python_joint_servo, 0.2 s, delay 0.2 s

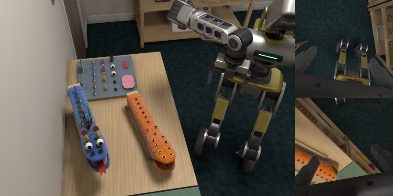R joints 138 34 -106 97 -50 98 -120, 381 -134 344, 0 0 -100, 0 100 0, 110. L joints 150 38 -117 98 136 -99 52, 362 177 369, 0 0 -100, 0 -100 0, 110. Torso joints 358. Base. Camera 1162 -142 1107, -61 -24 -76, -37 93 1
right.servo_j([2.405, 0.593, -1.844, 1.689, -0.872, 1.715, -2.090])
right.gripper.move(0.110)
left.servo_j([2.625, 0.668, -2.043, 1.717, 2.377, -1.723, 0.914])
left.gripper.move(0.110)
torso.move(0.358)
base.move(0.000, 0.000, 0.000)

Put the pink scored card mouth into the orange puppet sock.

right.servo_j([2.400, 0.592, -1.845, 1.683, -0.874, 1.716, -2.095])
left.servo_j([2.617, 0.662, -2.044, 1.707, 2.375, -1.722, 0.909])
base.move(0.013, 0.000, 0.008)
